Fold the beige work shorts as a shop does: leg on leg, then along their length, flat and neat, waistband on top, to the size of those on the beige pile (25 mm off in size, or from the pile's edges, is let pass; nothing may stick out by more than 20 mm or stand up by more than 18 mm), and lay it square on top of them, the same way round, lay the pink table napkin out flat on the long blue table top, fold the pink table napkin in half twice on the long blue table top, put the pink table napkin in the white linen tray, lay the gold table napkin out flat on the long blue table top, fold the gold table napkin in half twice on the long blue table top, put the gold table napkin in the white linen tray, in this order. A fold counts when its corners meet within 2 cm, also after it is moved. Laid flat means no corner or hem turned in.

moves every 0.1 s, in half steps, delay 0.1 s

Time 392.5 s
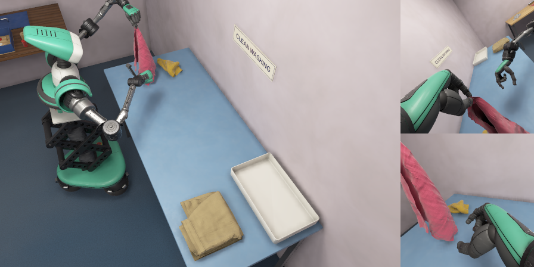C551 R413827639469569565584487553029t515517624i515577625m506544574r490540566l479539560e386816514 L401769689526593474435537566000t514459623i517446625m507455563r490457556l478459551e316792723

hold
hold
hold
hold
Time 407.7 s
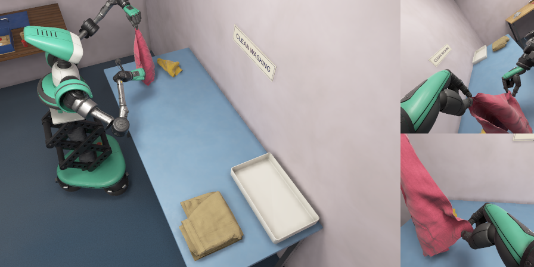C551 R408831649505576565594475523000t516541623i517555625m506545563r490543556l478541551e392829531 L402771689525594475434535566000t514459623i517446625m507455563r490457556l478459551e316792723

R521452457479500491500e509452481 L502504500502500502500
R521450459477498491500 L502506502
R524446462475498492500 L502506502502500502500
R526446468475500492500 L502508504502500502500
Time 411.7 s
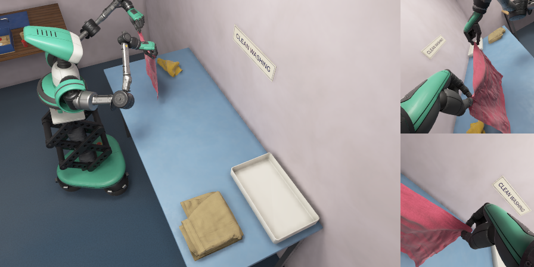C551 R435779625527596503587474542000t516541623i517555625m506545562r490543556l478541551e401790545 L404779693518597481431526568000t514460623i517446624m507455563r490457556l478459551e318793722

B500498500
B501491500
B502481500
R503500492 B503471500
B504461500
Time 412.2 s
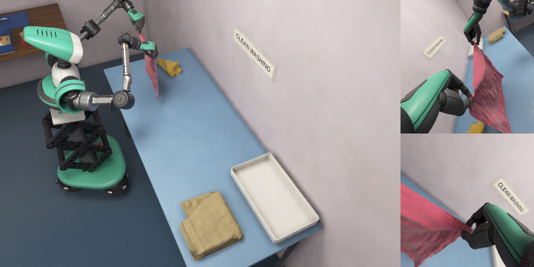C551 R436779624527596503587474542000t516541623i517555625m506545562r490543556l478541551e403790542 L405779692518596481431527568000t514460623i517446624m507455563r490457556l478459551e320793719

B505452500
B506444500
B506439500
B506435500
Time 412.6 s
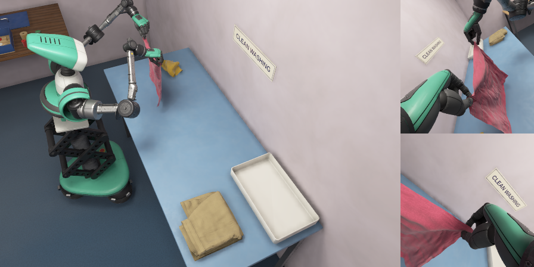C551 R447779606527596503587474542000t516541623i517555625m506545562r490543556l478541551e412790525 L416779674518596481431526568000t514460623i517446624m507455563r490457556l478459551e330793702

B507432500
B507431500
B507432500
B506435500
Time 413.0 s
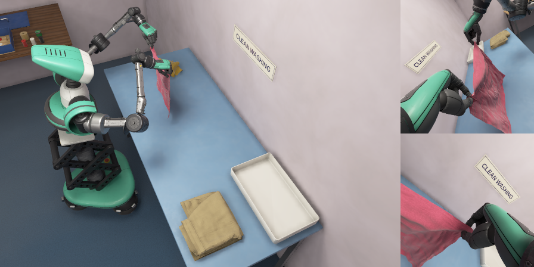C551 R461779581527596503587474542000t516541623i517555625m506545562r490543556l478541551e427790501 L430779649518597481431526568000t514460623i517446624m507455563r490457556l478459551e344793678

B506439500
B506445500
B505452500
B504460500
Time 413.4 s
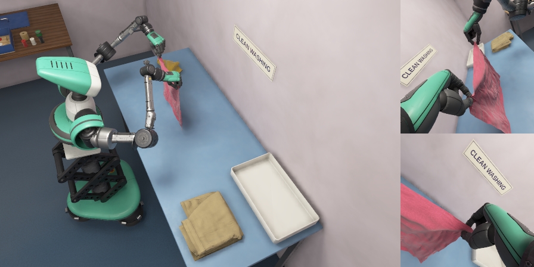C551 R475779558527596503587474542000t516541623i517555625m506545562r490543556l478541551e440790478 L444779625518597481431526568000t514460623i517446624m507455563r490457556l478459551e357793655

B503469500
B502480500
B501491500
hold
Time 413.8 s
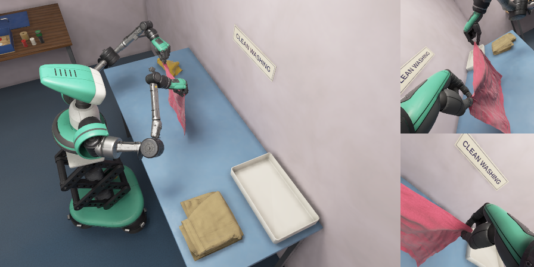C551 R482779546527596503587474542000t516541623i517555625m506545562r490543556l478541551e447790466 L451779614518597482431526568000t514460623i517446624m507455563r490457556l478459551e364793643

hold
hold
hold
hold
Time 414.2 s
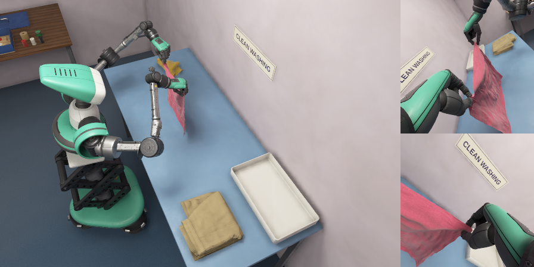C551 R481779547527596503587474542000t516541623i517555625m506545562r490543556l478541551e447790466 L450779615518596481431526568000t514460623i517446624m507455563r490457556l478459551e364793643

hold
hold
hold
hold
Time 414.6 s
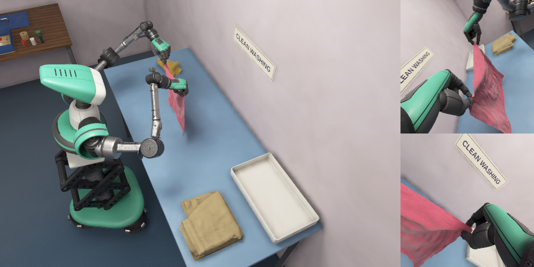C551 R482779546527596503587474542000t516541623i517555625m506545562r490543556l478541551e447790466 L451779614518597481431526568000t514460623i517446624m507455563r490457556l478459551e364793643

hold
hold
hold
R506500504 L506500504500498498500
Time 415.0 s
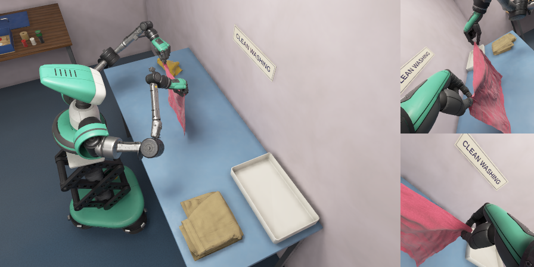C551 R482779546527596503587474542000t516541623i517555625m506545562r490543556l478541551e447790466 L451779614518597481431526568000t514460623i517446624m507455563r490457556l478459551e364793643

R514502507 L514502507500496498500
R525504512500500498500 L525504512502494496500
R535506516502500498500 L533504516502492496500
R541506519502500496500 L539506521502490494500
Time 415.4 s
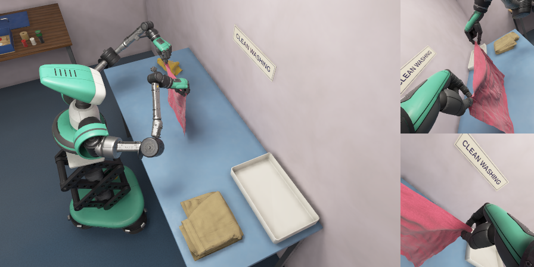C551 R485779547527596503587474542000t516541623i517555625m506545562r490543556l478541551e447790467 L454780615520596482430527566000t514460623i517446624m507455563r490457556l478459551e365793642

R547506521502500496500 L544508523501488492500
R548506523502498496500 L546508525501486492500
R548508525502498496500 L548506523503488492500
R550508523502500496500 L548506523503488492500
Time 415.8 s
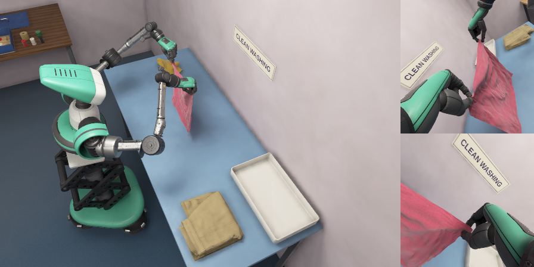C551 R493781551529596504586472542000t516541623i517555625m506545562r490543556l478541551e448791471 L462781619525596484427529561000t514460623i517446624m507455563r490457556l478459551e369793640

R550508523504500496500 L548508523501488492500
R550506523504500496500 L546508525501488492500
R548506525502500496500 L546508525503488492500
R548506523502500496500e500494524 L548506525503486492500
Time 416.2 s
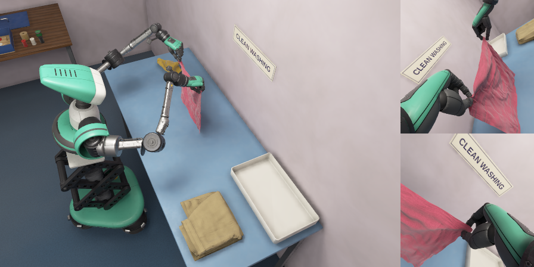C551 R504782556531595506585470542000t516541623i517555625m506545562r490543556l478541551e448791476 L472783625531594488423533555000t514460623i517446624m507455563r490457556l478459551e373792637

R548508523502500494500e500494524 L548506523501486492500
R550506523e495496522 L548506523501488492500
R550506523504498496500 L548508523503488492500
R548506523504498496500 L546508523503488492500
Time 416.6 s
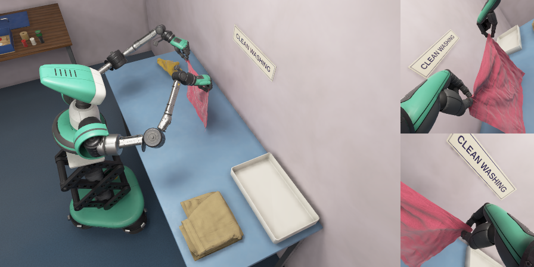C551 R516784562534594506585467542000t516541623i517555625m506545562r490543556l478541551e448790482 L484784631538592493420537548000t514459623i517446624m507455563r490457556l478459551e378791633

R548508523502500496500 L546510523502486494500
R543506521502500496500 L543506521502488494500
R537504518502500496500 L537504518504490494500
R529502512502500496500 L527502512502492494500
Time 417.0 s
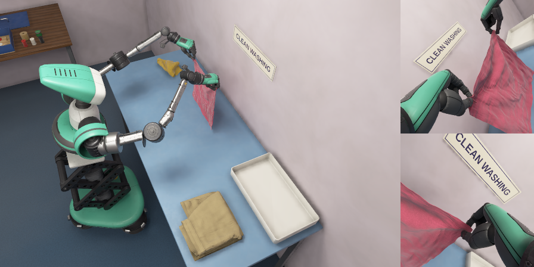C551 R526786567536593508583465542000t516541623i517555625m506545562r490543556l478541551e447789490 L494786636542591497418540541000t514459623i517446624m507455563r490457556l478459551e383788627

R519502509 L519500509502494496500
R508500505 L508500505
hold
hold
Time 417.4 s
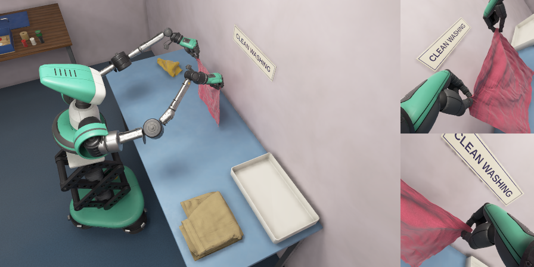C551 R531787569537593508583463542000t516541623i517555625m506545562r490543556l478541551e446788494 L499786638545589500418541538000t514459623i517446624m507455563r490457556l478459551e386786623

L500498500
hold
hold
hold
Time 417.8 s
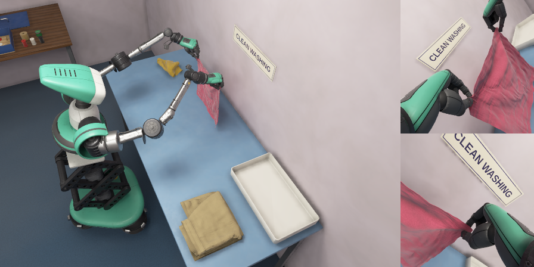C551 R531787569537592508583463542000t516541623i517555625m506545562r490543556l478541551e446788494 L499787638545589500417541538000t514459623i517446624m507455563r490457556l478459551e386786623

hold
hold
hold
hold
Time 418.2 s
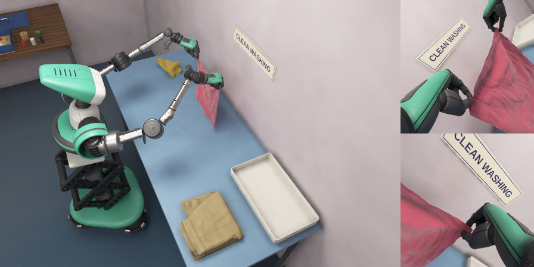C551 R531787569537592508583463542000t516541623i517555625m506545562r490543556l478541551e446788494 L499786638545589500417541538000t514459623i517446624m507455563r490457556l478459551e386786623

L498498500
hold
L498500500
hold
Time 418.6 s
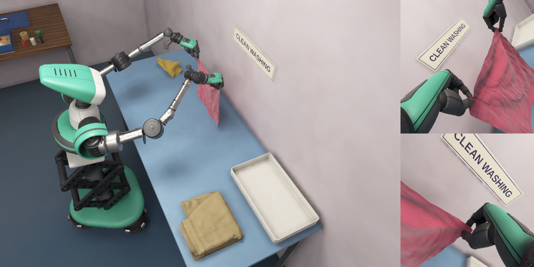C551 R531787569537592508583463542000t516541623i517555625m506545562r490543556l478541551e446788494 L499786638545589500417541538000t514459623i517446624m507455563r490457556l478459551e386786623

hold
hold
hold
hold
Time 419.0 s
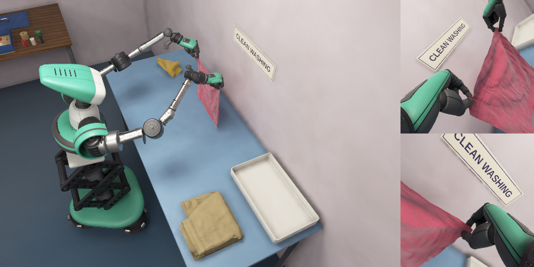C551 R531787569537592508583463542000t516541623i517555625m507545562r490543556l478541551e446788494 L498787638545589500417541538000t514459623i517446624m507455563r490457556l478459551e386786623

R498506498 L496504498
R494514496 L494512498498502502500
R490524495500498502500 L490522497
R486528493 L486528493500504502500
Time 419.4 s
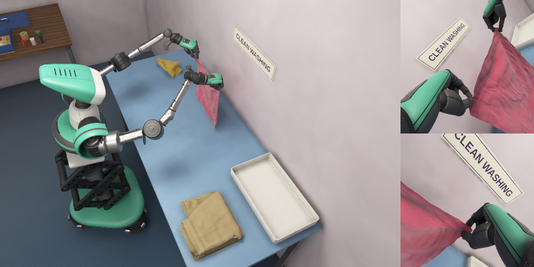C551 R530788569537592508583463542000t516541623i517555625m506545562r490543556l478541551e447789493 L498788638545590500417541539000t514459623i517446624m507455563r490457556l478459551e385787624

R481534491500498502500 L479536491500504502500e472536538
R475540490498500504500 L477538489500504504500e472532534
R473542488498500504500 L475542490500504506500e472532530
R473538488498498504500 L473540488498506506500
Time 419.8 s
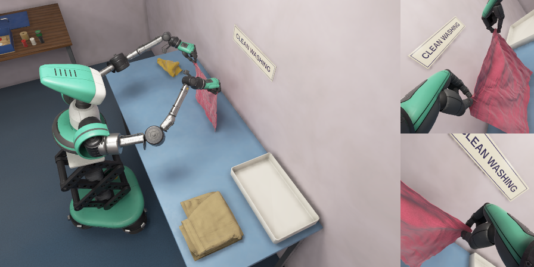C551 R526795567536593508583464543000t516541623i517555625m506545562r490543556l478541551e448795487 L494795636543590499418539541000t514459623i517446624m507455563r490457556l478459551e380794631

R473538486498498506500e502520466 L471538486498508506500
R471536486498498506500e502514468 L471534486500508506500
R469536484498498506500 L469532486500506504500
R467536484 L467536484500506504500
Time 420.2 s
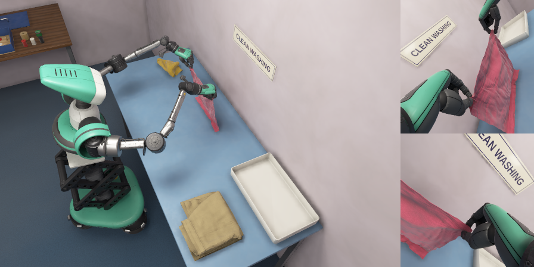C551 R521803565533594508584467544000t516541623i517555625m506545562r490543556l478541551e449800480 L489803634539592497418536544000t514459623i517446624m507455563r490457556l478459551e375800636

R469534484500498504500 L467534484500506506500
R469534484498498504500 L469534484500506506500
R469534484498498506500 L469532484500506504500
R467534484 L467534486500506504500
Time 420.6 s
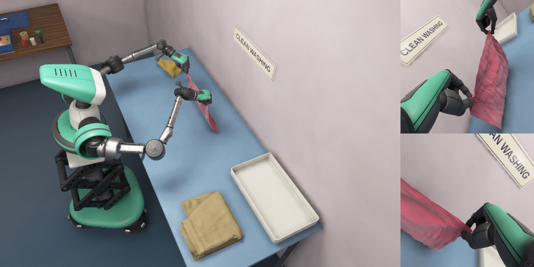C551 R515810561530595508584469545000t516541623i517555625m507545562r490543556l478541551e449805473 L482810630536593496419533548000t514460623i517446624m507455563r490457556l478459551e369806640

R467534484500498504500 L467532486500506504500
R467534486498498504500 L467532484500506506500
R469534484498498504500 L469534484498506506500
R469534484498498504500 L469536486498506506500
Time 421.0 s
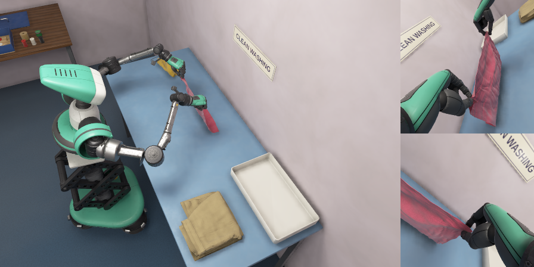C551 R507819558527596508584472546000t516541623i517555625m507545562r490543556l478541551e448809467 L475818627533594495420530551000t514460623i517446624m507455563r490457556l478459551e363810643

R469534484498498506500 L469534484500506504500e471508512
R469534486 L467534484500506504500
R467536486498498504500 L467534486500506506500
R469536484498498504500 L469536486500506506500
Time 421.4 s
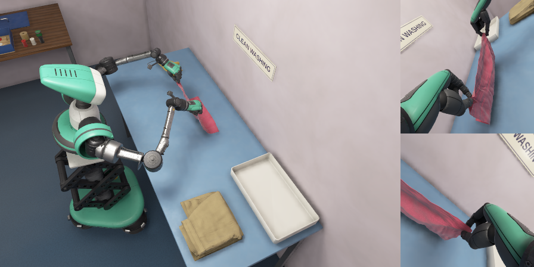C551 R500826555524597507584475548000t516541623i517555625m506545562r490543556l478541551e446812461 L468826624529595494421528555000t514460623i517446624m507455563r490457556l478459551e357812646

R471536484498498506500 L471536486502506506500
R471536486e490506475 L471536484502506506500
R469536486498498504500 L469534484500506504500
R469534486498498504500 L469536486500506504500
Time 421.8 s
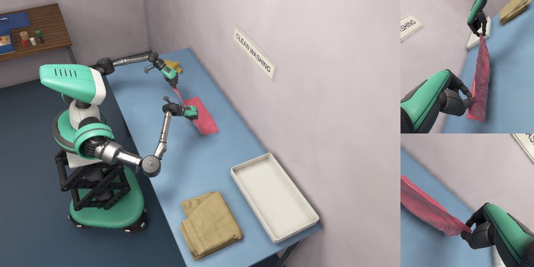C551 R494834552521597507584478549000t516541623i517555625m506545562r490543556l478541551e444815456 L461834621525597494422524558000t514460623i517446624m507455563r490457556l478459551e352815647

R469536486498498506500 L469536486502506506500
R469536486 L469536486502508506500
R469536484498498504500 L469536484500508506500
R469534484498498506500 L469534484500506506500
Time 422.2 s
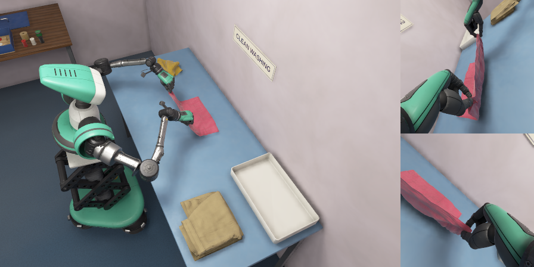C551 R488841549519598506584481550000t516541623i517555625m507545562r490543556l478541551e442817451 L455840618522597494424521561000t514460623i517446624m507455563r490457556l478459551e347817648

R469534484498498506500 L469534484500506506500
R467534486498498504500 L469534484500508506500
R467534484498498504500 L467534484502508506500
R467534484498498504500 L467532484502506506500
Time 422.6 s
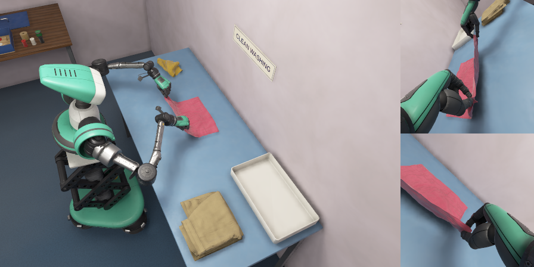C551 R480849545515599505584484552000t516541623i517554624m507545562r490543556l478541551e439819446 L448849614517598493427517566000t514460623i517446624m507455563r490457556l478459551e342819649

R467532484498498504500 L467532484502506504500
R467532484498498506500 L467530484502506504500
R467532484 L465532482502508506500
R465532484498498504500 L465532482502508506500
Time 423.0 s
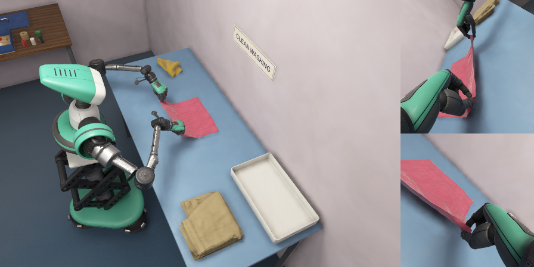C551 R473856542512599504584488553000t516541623i517554624m507545562r490543556l478541551e436821442 L441856611514599494429514569000t514460623i517446624m507455563r490457556l478459551e337819649

R465532482498498504500e489498481 L465532482502508506500
R465530482498498506500 L465530484502508506500e480494503
R465528482498498506500 L465528482502508506500
R463526484498498506500 L465524482502508506500
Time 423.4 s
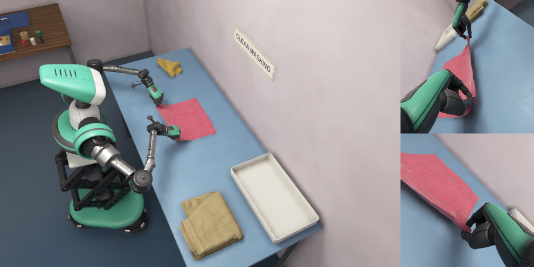C551 R465863538509600503584491554000t516541623i517554624m507545562r490543556l478541551e434821438 L433863607509599495433510574000t514460623i517446624m507455563r490457556l478459551e333819649

R463526482496498506500 L461526481502508506500
R461524482 L461524481502508506500
R461524481498498504500 L461524481502508506500
R461522481498496504500t503531484 L461522481502508506500
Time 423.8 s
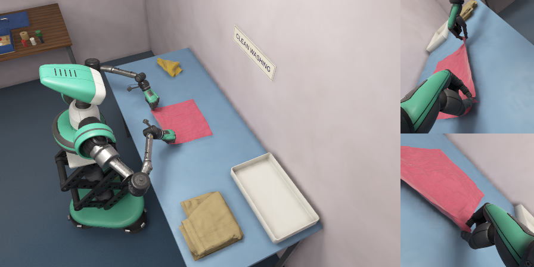C551 R459868535505600502583495555000t516541623i517554624m507545562r490543556l478541551e431821434 L426868604506600497436506577000t514460623i517446624m507455563r490457556l478459551e329819650

R465518482498496506500 L465520482502508506500
R469514484498498506500i506470483 L469514484502508506500
R475510490 L475510490502506504500
R484506493498500502500 L481506491502504504500
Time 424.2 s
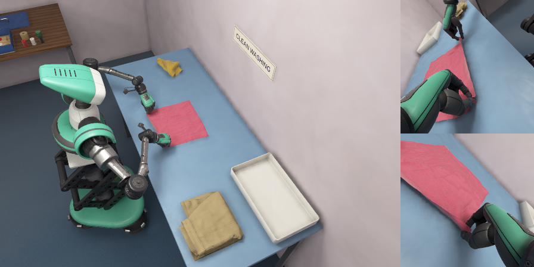C551 R450873531501600501582498557000t516541623i517554624m507545562r490543556l478541551e428821431 L417872600501600499441502581000t514460623i517446624m507455563r490457556l478459551e326818650

R492504495
hold
hold
hold
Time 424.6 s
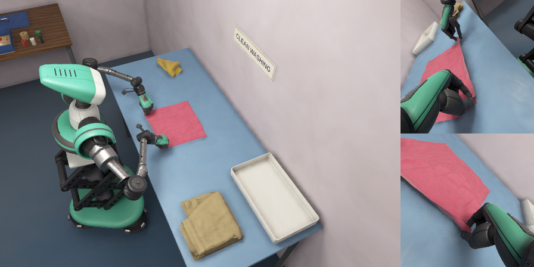C551 R447874530500600500582500557000t516541623i516554625m507545562r490543556l478541551e427820430 L415873599500600500443500582000t514460623i517446624m507455563r490457556l478459551e326818650

hold
R500500500500498500500 L498500500
R500500500498498502500 L498502500
R498502500498498502500 L498504500500502500500
R498502500498498502500 L498504498500504500500
R498502498498496504500 L496504498
